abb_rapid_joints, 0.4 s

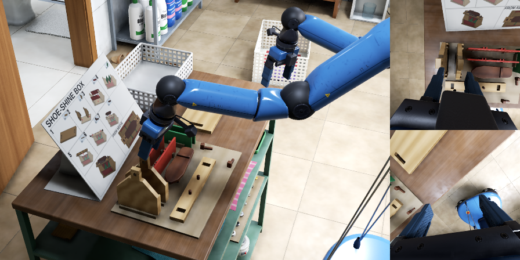R joints -25 20 94 0 -106 -136, 527 -3 200, 12 6 -99, -31 -95 -10, 94. L joints 33 41 61 7 -84 -28, 638 552 220, 31 7 -95, 9 -100 -4, 44. Torso joints 831. Base. Camera -86 1409 1152, 44 -66 -61, -83 -56 1
T_ROB_R: MoveAbsJ [-25.4,19.9,93.8,0.1,-105.7,-136.1], vmax, fine, tool0;
T_ROB_R: g_MoveTo 94.0;
T_ROB_L: MoveAbsJ [33.4,40.8,60.6,6.7,-83.9,-28.4], vmax, fine, tool0;
T_ROB_L: g_MoveTo 44.0;
Set_torso [831.4];
Set_base [0.0,0.0,0.0];

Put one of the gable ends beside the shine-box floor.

T_ROB_R: MoveAbsJ [-25.5,19.9,93.9,0.1,-105.8,-136.1], vmax, fine, tool0;
T_ROB_L: MoveAbsJ [31.7,43.6,55.5,6.7,-80.3,-19.9], vmax, fine, tool0;
